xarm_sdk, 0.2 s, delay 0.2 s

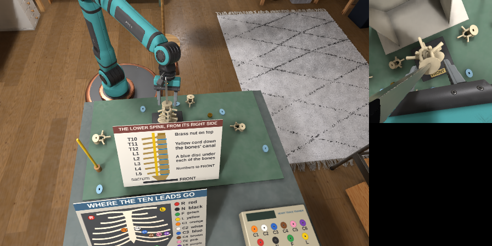R 204 617 181, 33 22 -92, 55 -84 -1, 61. Base. Camera 672 1024 989, -45 -29 -84, -60 80 4
arm.set_servo_cartesian([203.8, 616.9, 180.8, -179.5, -23.4, 32.9])
arm.set_gripper_position(468)
base.move(0.0, 0.0, 0.0)

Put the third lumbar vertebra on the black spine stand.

arm.set_servo_cartesian([162.5, 585.8, 209.6, -179.5, -23.9, 32.6])
base.move(0.2, -0.1, 0.0)
